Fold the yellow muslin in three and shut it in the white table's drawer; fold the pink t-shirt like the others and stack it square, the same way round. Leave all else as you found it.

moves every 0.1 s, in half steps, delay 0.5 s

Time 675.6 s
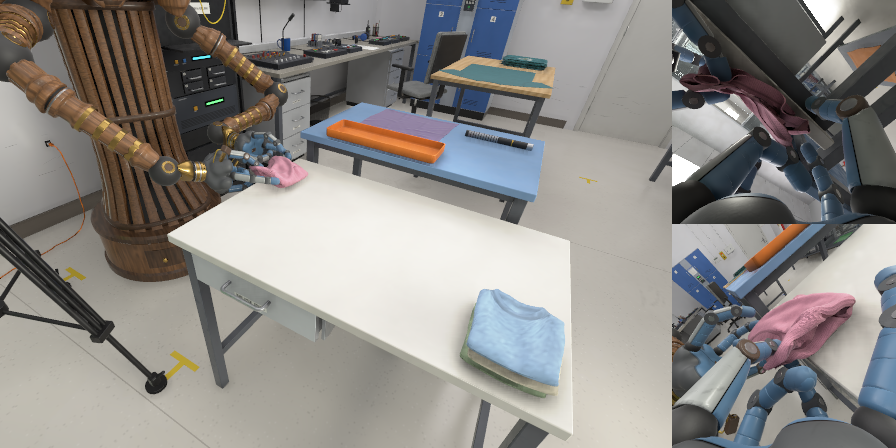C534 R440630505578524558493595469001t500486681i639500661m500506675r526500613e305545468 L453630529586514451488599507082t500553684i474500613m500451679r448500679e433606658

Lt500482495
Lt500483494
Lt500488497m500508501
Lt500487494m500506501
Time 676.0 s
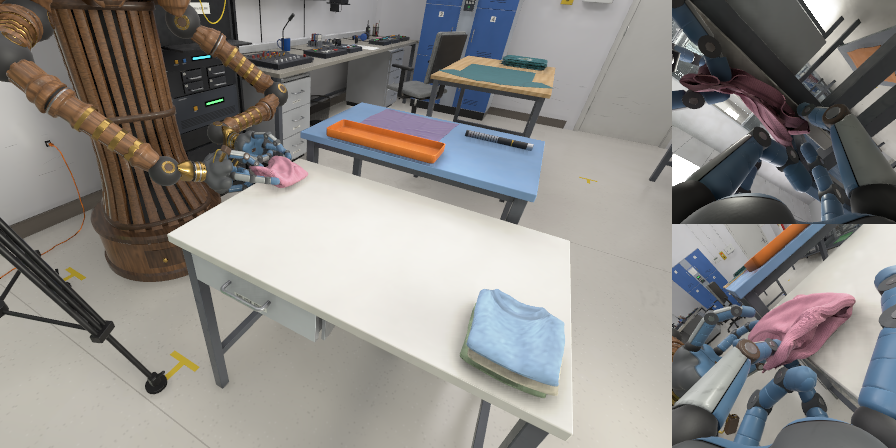C534 R440630505578524558493595469001t500486681i639500661m500506675r526500613e305546468 L453630529586514451488599507067t500537685i474500613m500451679r448500679e433606658

Lm500506502
Lm500506501
Lm500506501
Lm500506501
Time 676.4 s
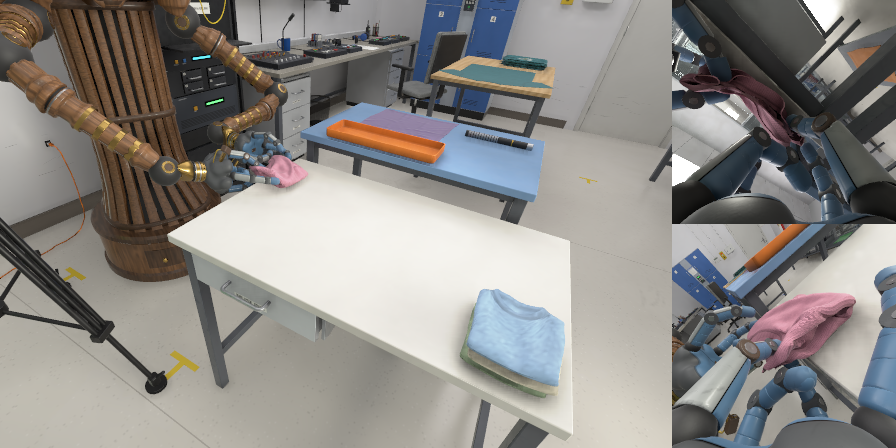C534 R440630505578524558493595469001t500486681i639500661m500506675r526500613e305546468 L453630529586514451488599507044t500514679i474500613m500451679r448500679e433606658

Lm500507501
Lm500507501
Lm500507501
Lm500508500
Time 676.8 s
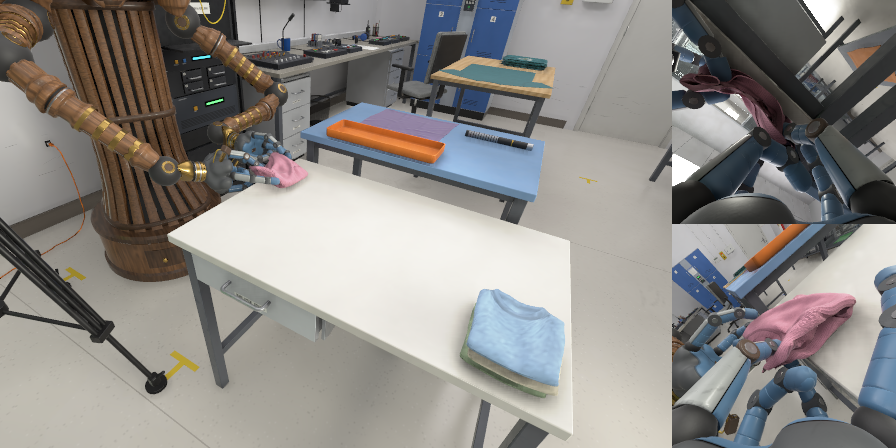C534 R440630505578524558493595469001t500486681i639500661m500506675r526500613e305546468 L453630529586514451488599507024t500502674i474500613m500458681r448500679e433606658

Lm500510498
Lm500511497
Lm500511496
Lm500511496
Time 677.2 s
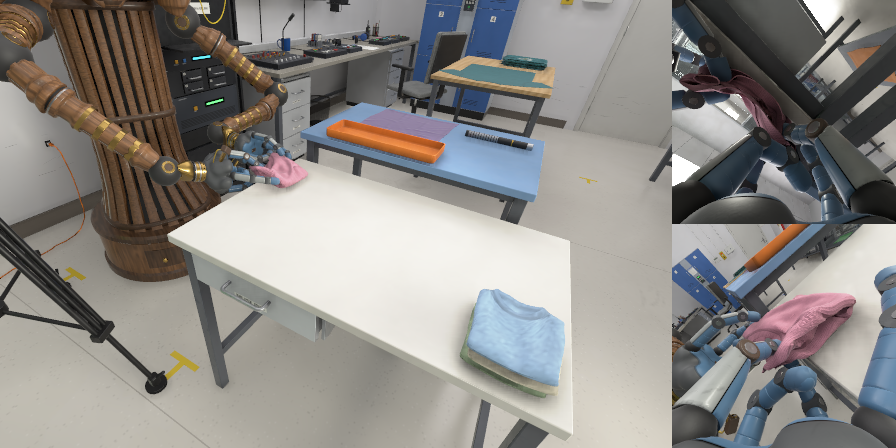C534 R440630505578524558493595469001t500486681i639500661m500506675r526500613e305546468 L453630529586514451488599507016t500501673i474500613m500466682r448500679e433606658

Lm500511496
Lm501511496
Lm501512495
Lm501513494
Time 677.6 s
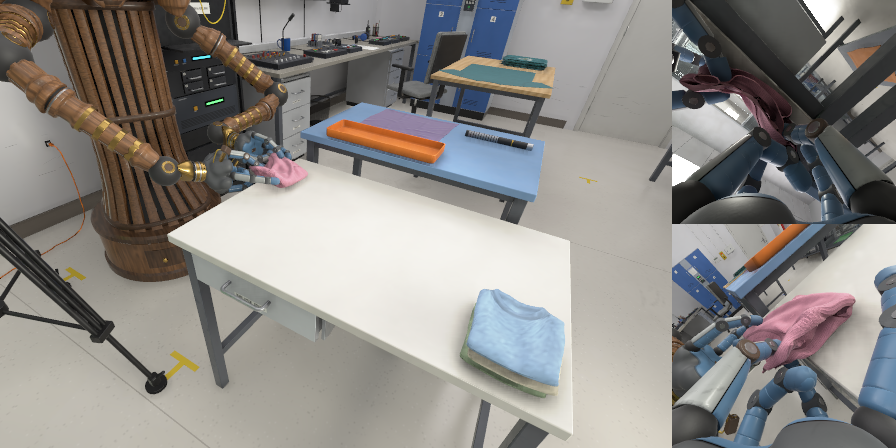C534 R440630505578524558493595469001t500486681i639500661m500506675r526500613e305546468 L453630529586514451488599507006t500501673i474500613m500476682r448500679e432606658

Lm500513494
hold
Lm500513493
Lm500514493
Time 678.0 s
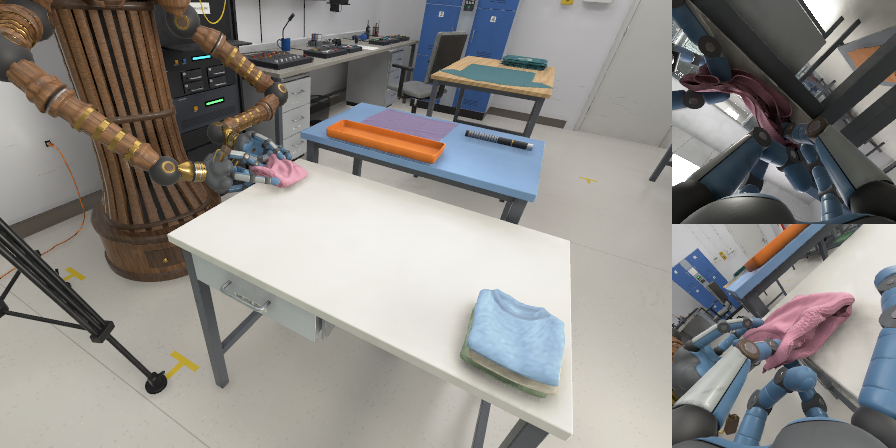C534 R440630505578524558493595469001t500486681i639500661m500506675r526500613e305546468 L453630529586514451488599507002t500503674i474500613m500481681r448500679e433606658

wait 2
R498494500 L498494500
R498490500 L498492500
R498486500 L498486500
R500482500 L500482500500498500500
R502476498500498500500 L502476498
R502474498 L501472496502498500500
R506470497 L503470495502498502500
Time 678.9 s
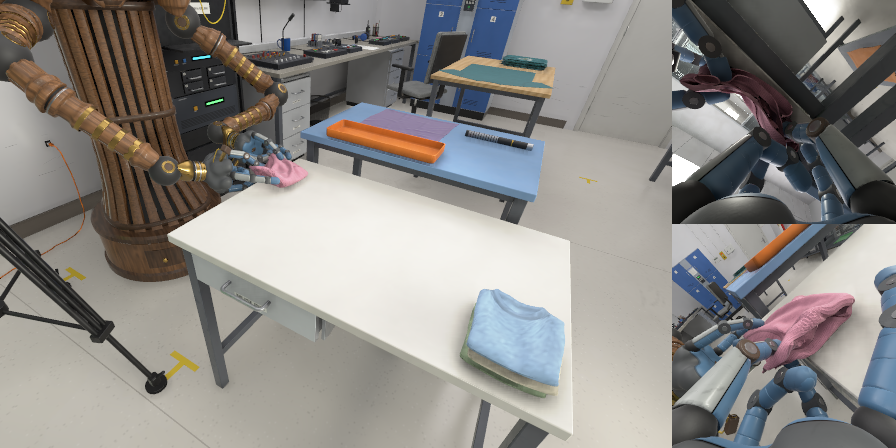C534 R441629505578524558493595469001t500486681i639500661m500506675r526500613e305545468 L453630529586514451488599507002t500504675i474500613m499482681r448500679e433606658

R507468495 L505468493e510488486
R507468495500498502500 L507468493502498500500
R507468493 L509468493
R509468493 L509468493502498502500
